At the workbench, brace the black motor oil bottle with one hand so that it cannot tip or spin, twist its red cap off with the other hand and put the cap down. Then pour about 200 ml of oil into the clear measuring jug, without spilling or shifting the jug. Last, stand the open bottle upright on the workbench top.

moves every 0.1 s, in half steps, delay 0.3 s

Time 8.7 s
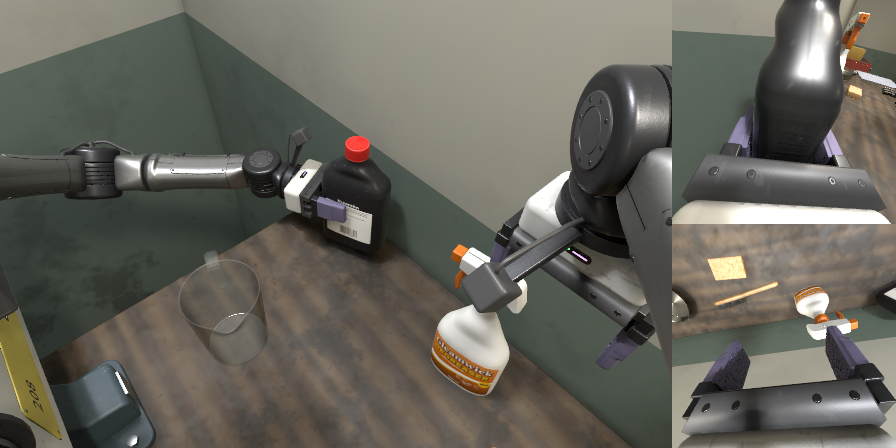C548 R543587303500600500436500577094e528555224 L500645393590501457457500410057e377642412

hold
R490502513500502500500 L495494497499504497500
R478502529500506500500 L487490494499508497500
R457504555500510500500 L474490486501518498500
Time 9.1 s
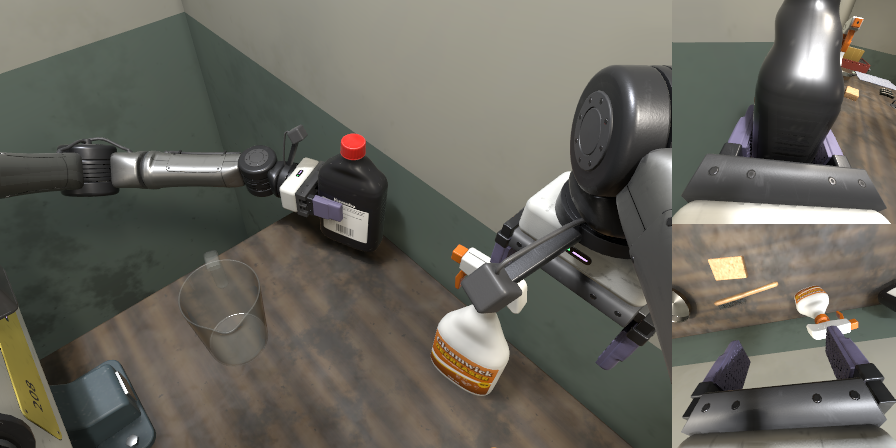C548 R543587303500600500436500577094e528555224 L499644392590500457457500410057e375641413

R439506575500514500500 L458492476501526498500
R428510588500518500500e506474578 L444500468500532500500e472494507
R425512591500520500500e503470585 L437510464498532499500e470496504
R425512591500520500500e499474592 L444522468499530497500e475504497
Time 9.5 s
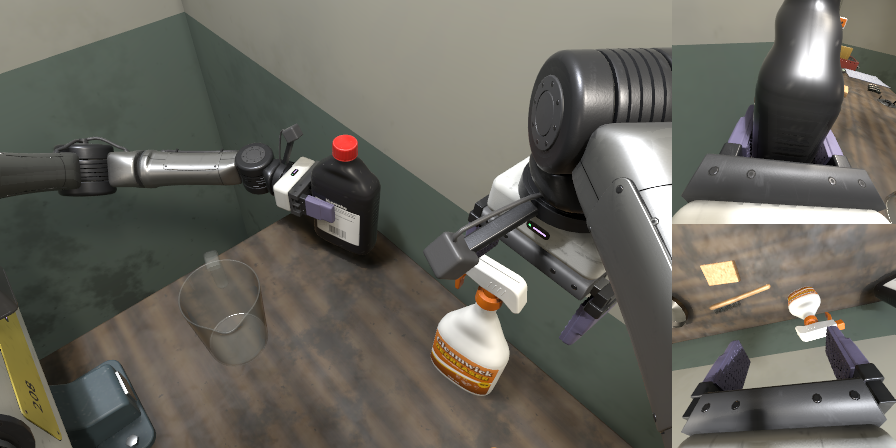C548 R536588311500600500440500580094e529554229 L495642390586500448448500414057e374641414

R425512591502522501497e496478595 L455528473499526497500e485512491
R427514592502522501500e490482597 L471532482500520500500e493512490
R427516592502524501493e484484601 L483530490500514500500
R426520594500526500500e479488603 L491528496
